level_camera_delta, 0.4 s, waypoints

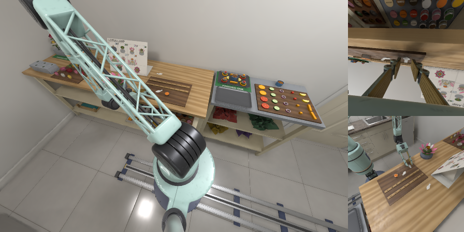R -261 712 782, 44 43 79, -87 1 49, 40. Base. Camera 745, 0 81 58, 100 0 0

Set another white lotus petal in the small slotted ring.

R500503501499499500460 B500500500
